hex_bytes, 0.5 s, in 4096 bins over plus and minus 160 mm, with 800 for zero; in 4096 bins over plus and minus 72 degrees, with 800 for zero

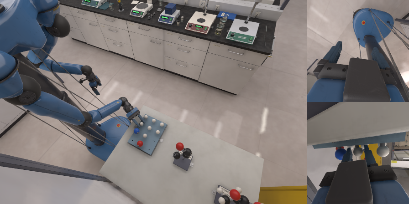R -149 955 417, 64 26 -72, 75 1 66, 39. L -534 939 746, 0 100 0, 5 0 -100, 94. Base. Camera 1002, -5 84 53, 100 6 0

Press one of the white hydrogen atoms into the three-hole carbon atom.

7FF7FE81F7FF801807FFF800800800800800800000800800800
